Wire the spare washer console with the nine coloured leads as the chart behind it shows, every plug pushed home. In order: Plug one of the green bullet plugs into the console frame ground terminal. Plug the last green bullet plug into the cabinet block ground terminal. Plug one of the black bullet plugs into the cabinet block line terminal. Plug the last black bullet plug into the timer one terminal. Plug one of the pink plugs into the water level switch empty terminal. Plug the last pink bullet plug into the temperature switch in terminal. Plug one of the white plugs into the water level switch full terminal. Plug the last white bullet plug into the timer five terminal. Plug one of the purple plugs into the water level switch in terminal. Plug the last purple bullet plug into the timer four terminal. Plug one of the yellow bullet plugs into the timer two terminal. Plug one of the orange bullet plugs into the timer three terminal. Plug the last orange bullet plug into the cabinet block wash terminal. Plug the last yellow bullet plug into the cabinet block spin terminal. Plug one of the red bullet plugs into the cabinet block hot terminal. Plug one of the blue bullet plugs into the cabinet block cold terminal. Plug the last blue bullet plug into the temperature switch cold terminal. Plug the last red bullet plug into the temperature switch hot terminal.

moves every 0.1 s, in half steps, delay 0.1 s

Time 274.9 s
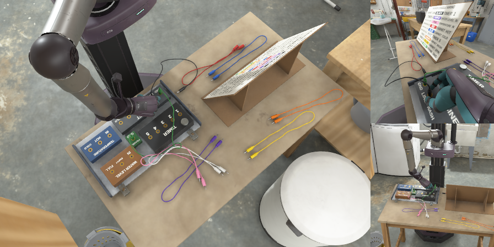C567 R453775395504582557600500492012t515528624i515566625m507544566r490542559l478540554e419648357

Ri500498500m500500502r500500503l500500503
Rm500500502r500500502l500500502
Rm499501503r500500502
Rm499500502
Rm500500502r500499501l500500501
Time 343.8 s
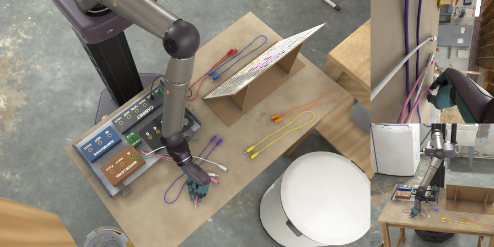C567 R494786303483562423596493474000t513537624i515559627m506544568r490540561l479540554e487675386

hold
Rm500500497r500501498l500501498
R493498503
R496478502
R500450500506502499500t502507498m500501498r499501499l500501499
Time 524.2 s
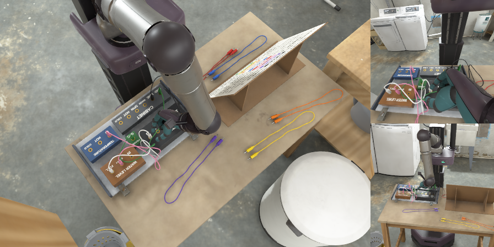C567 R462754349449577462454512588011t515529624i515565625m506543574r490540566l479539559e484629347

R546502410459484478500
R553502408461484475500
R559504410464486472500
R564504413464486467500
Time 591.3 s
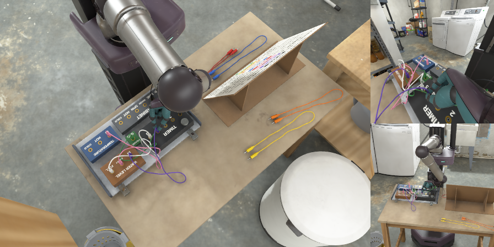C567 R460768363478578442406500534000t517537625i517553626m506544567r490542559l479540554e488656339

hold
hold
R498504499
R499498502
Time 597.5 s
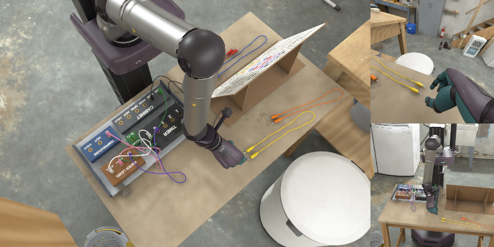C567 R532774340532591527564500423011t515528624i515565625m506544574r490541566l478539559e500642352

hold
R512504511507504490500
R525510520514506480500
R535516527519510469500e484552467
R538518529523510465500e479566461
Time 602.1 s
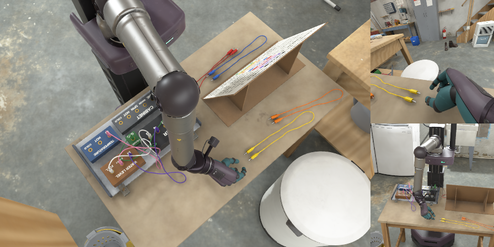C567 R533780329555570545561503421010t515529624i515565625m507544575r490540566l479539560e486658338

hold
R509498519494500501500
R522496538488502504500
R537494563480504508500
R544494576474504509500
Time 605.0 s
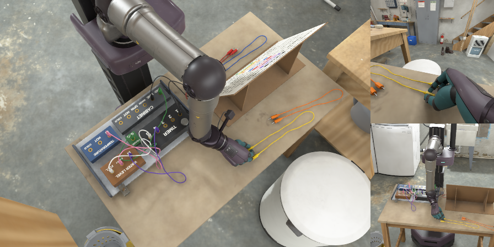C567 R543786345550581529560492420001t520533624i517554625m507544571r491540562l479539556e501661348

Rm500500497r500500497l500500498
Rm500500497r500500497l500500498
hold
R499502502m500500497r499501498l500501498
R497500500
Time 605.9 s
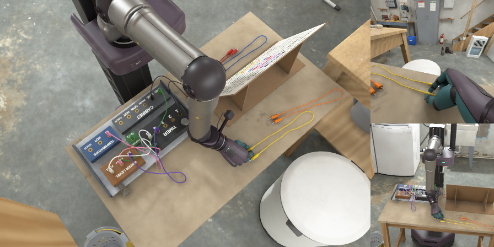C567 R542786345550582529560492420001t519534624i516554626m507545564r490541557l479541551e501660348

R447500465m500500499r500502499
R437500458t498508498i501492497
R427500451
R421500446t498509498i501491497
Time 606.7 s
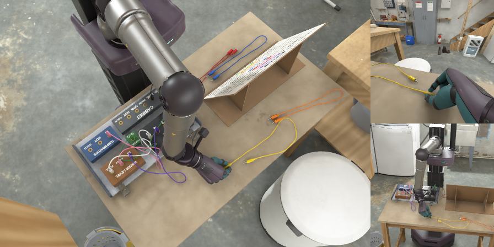C567 R520786329550582529560492420001t519534624i516555626m507545563r490543556l478541551e489661339

R417500437t498507498i501492497
R419500438t498508498i501491497
R419500438
R419500438
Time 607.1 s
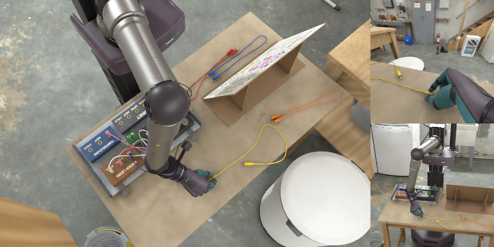C567 R507785318550582529560492420001t519534625i516555626m507545563r490543556l478541551e480662335

R422500440
R427500444
R439500452
R448500459
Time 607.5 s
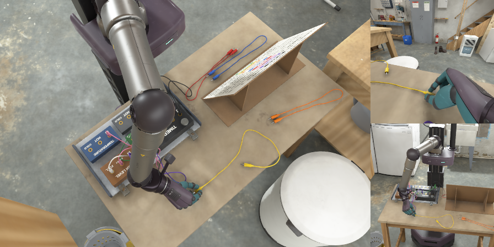C567 R494785308550581529560492420001t519534625i516555626m507545563r490543556l478541551e472665331

R459500468
R469500478
R482500487
hold
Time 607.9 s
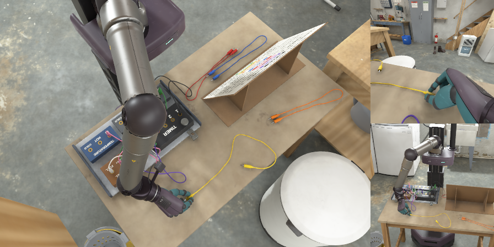C567 R488786302550581529560492420001t519534625i516555626m507545563r490543556l478541551e467666329

hold
hold
hold
Rt499504499i501495499
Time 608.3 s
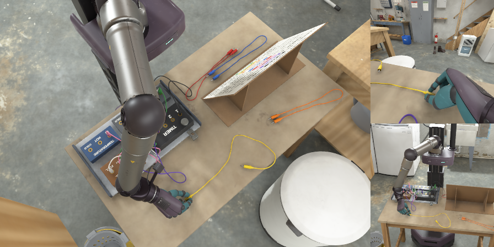C567 R487786302550581529560492420001t519534625i516555626m507545563r490543556l478541551e467667329

R500498500t499500500i500499500
Rt500498500i500502500
Rt500496500i500504499
Rt499492500i499510499m500500502r500499502l500499501
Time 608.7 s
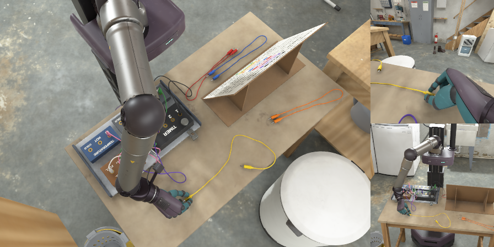C567 R487785302550582529560492420003t520533625i516556626m507545563r490543556l478541551e467667329

Rt497492499m500497504r500497503l501497503
Rt495493499i499506500m500500505r500498506l500498505
Rt494495499m500498506r500499504
Rt494496500i500499500m499500507l500500502
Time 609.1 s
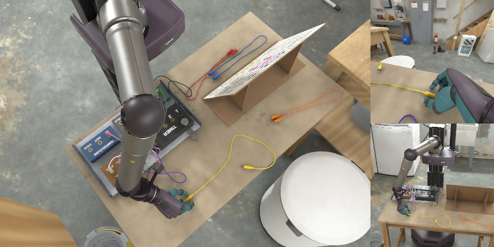C567 R487785302550582529560492420014t518526624i515566625m507544567r490540561l478539555e467666329

Ri500499500r500500502l501500502
R494492501t495498501m500501504
R490480497t495499501r500500502
R485458494500502503500t495499501r500500502l500500502e507462505
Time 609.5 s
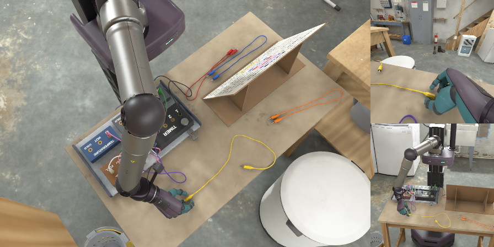C567 R487785302550582529560492420015t514524624i515565625m506543573r490540563l479539557e467666329

R483436490501504508500t500503500r500500502e521438512
R487420491502508518500t503505500r500500502
R492414494504512530500l500500501
R497418498503518537500
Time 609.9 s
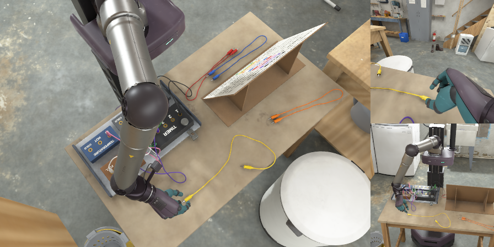C567 R484775300546584528557496418013t513527624i515565625m507543574r490540565l479539559e469657331

R500424500503522541500
R503434502499524543500
R505440503497526542500
R507444505494526543500
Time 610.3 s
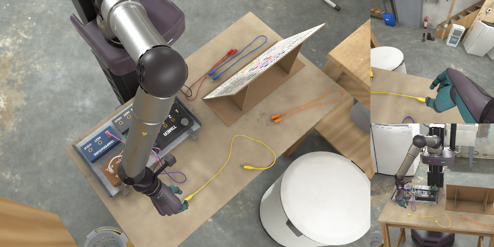C567 R484763299528593524546509412011t514528624i515565625m507543574r490540566l478539560e480639340

R508448506494526543500
R509452504492526543500
R511456505492524543500
R514458505490524542500
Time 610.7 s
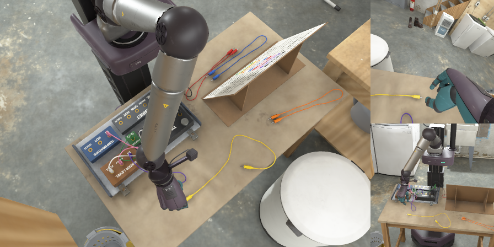C567 R484754300508598518529515405011t514528624i515565625m507543574r490540566l478539560e491626354

R518462506489524544500
R521464505489522544500
R525466503486522544500
R529466504486520544500
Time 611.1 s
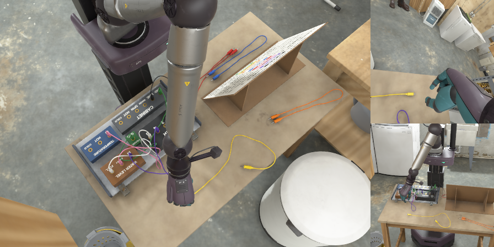C567 R486748300486598513512515402011t514528624i515565625m507543574r490540566l478539560e495619365

R533470506488518545500e498494506
R537476509488516545500e520512507
R541480512488516548500
R545486512488514548500
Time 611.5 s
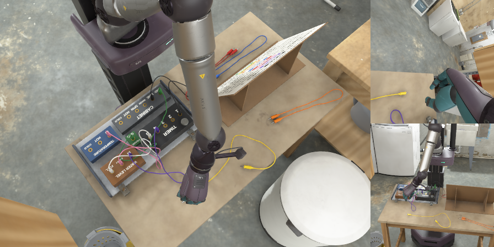C567 R491743301462592508498508400011t514528624i515565625m507543574r490540566l478539560e493615366

R550490513489512546500
R541494514492510539500
R525496510495506524500
hold
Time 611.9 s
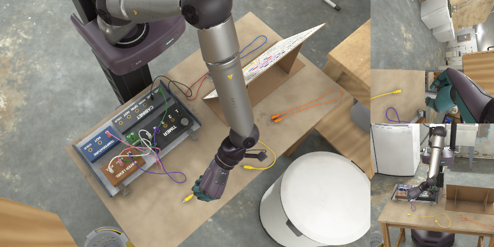C567 R499741303441580506490500400011t514528624i515565625m507543574r490540566l478539560e502623369

hold
hold
hold
hold
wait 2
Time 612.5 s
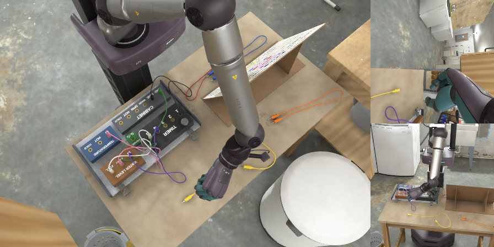C567 R499741303439579506490500401011t514528624i515565625m507543574r490540566l478539560e504625369

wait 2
B500503500
B502513500
B504527500
B505540500
B506550500
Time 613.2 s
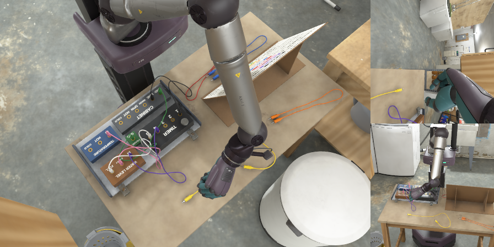C567 R503741305439579506490500401011t514528624i515565625m507543574r490540566l478539560e509625372

B507557500
B507559500
B507557500
R496500499 B506551500
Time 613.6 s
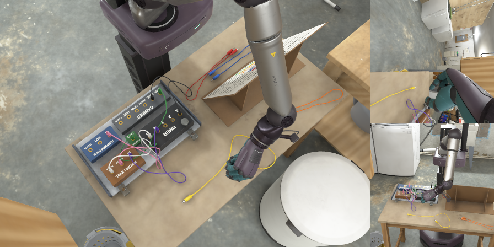C567 R524741318439579506490500401011t514528624i515565625m507543574r490540566l478539560e529625385

B505543500
R494500498500500500500 B504531500
R494498498 B503517500
hold
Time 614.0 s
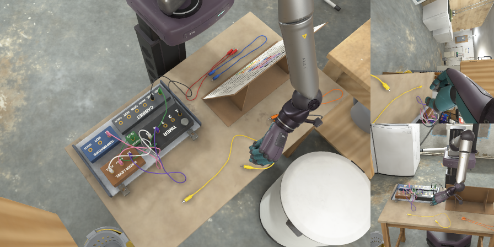C567 R540741329438579506490499401011t514528624i515565625m507543574r490540566l478539560e545625395

hold
hold
hold
hold
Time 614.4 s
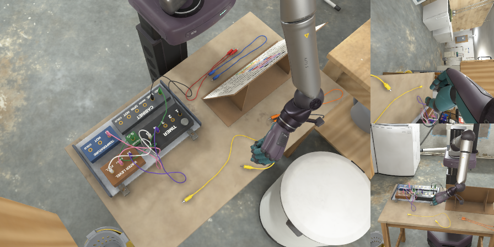C567 R540741329439579506490500401011t514528624i515565625m507543574r490540566l478539560e546625395

hold
hold
hold
R499518502
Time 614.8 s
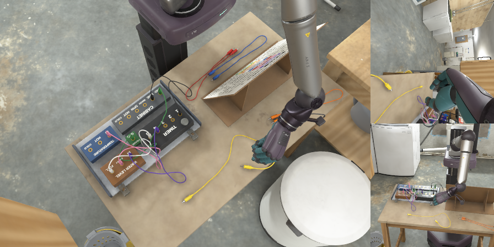C567 R541741329438579506490500401011t514528624i515565625m507543574r490540566l478539560e546625395

R500538503
R503562502498498499500
R505578503
R505590503
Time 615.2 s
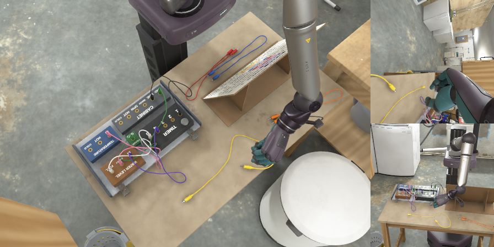C567 R542748329438579505490499400011t514528624i515565625m507543574r490540566l478539560e548629395

R505596503501502498500
R503590502
R502580504e514570480
R500562503
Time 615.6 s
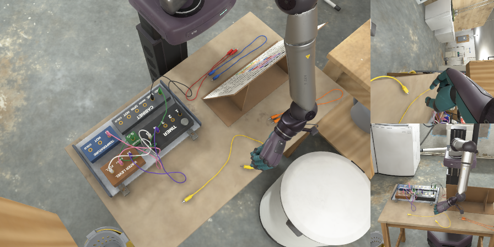C567 R543764330439579506489500401011t514528624i515565625m507543574r490540566l478539560e553642392

R499546502
R497526500
hold
hold
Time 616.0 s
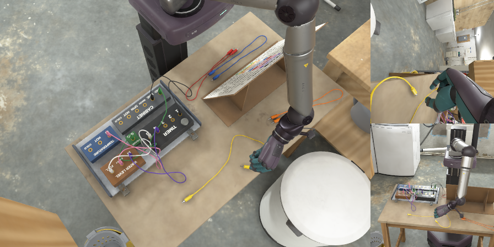C567 R543771330439579506489500401011t514528624i515565625m507543574r490540566l478539560e555650390

hold
R500510500500504510500
R501522498499508522500
R503532500500512532500
R502534501500512534500
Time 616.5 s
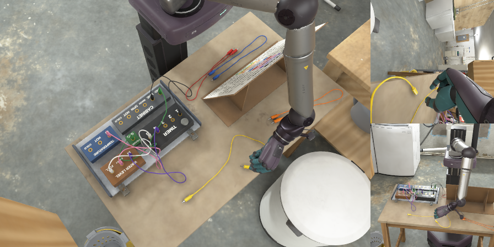C567 R543773330435576507488499401011t514528624i515565625m507543574r490540566l478539560e555654390

R503534502500512534500
R500536503500512532500
R499536502500508524500
R496534502
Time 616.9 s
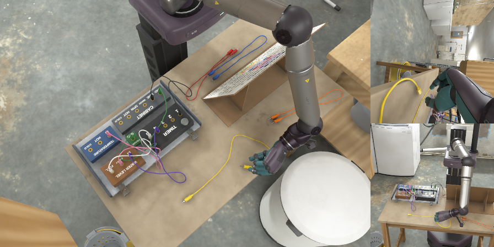C567 R543778330422562512481496402011t514528624i515565625m507543574r490540566l478539560e557670389

R497526500
R497518500
R497510500
R497506500
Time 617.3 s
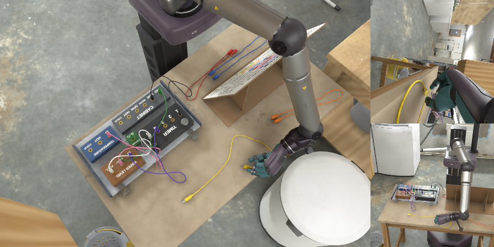C567 R543783330419557514480495402011t514528624i515565625m507543574r490540566l478539560e556679389

hold
hold
hold
R499498502498496499500
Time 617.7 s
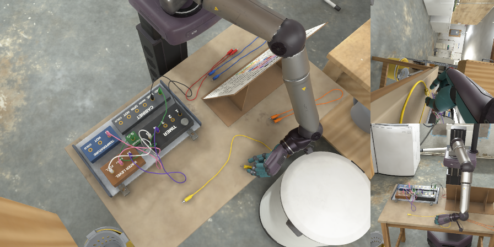C567 R543784330419557514480495402011t514528624i515565625m507543574r490540566l478539560e556680389

R499498502498494499500
R499500502498494499500
R497504500
R498512499
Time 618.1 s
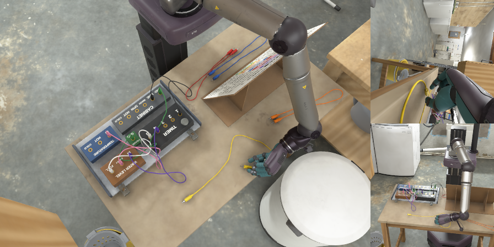C567 R543784330419557511482494402011t514528624i515565625m507543574r490540566l478539560e557679390

R498518499
R497520500
R497516500
hold
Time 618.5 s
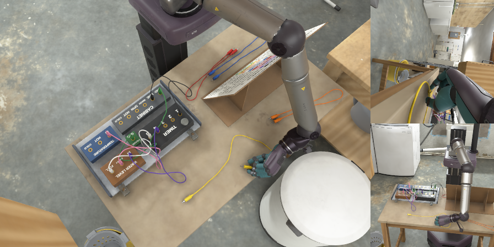C567 R544786330419557511483494402011t513529624i515565625m507543574r490540566l478539560e557682390

Rt504500500
Rt504505500i501495500
hold
R496506502501500498500i501494500
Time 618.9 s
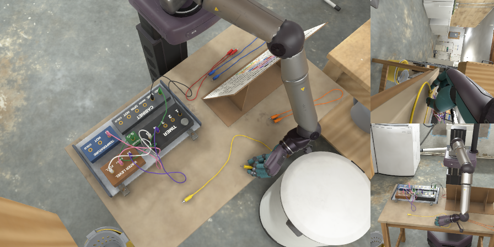C567 R544787330419557511483494402010t512529624i515564626m507543574r490540566l478539560e556683390

Rt503505500i501493500
Rt503505500i501492499
Rt503505500i502491499
Rt503505500i502489499
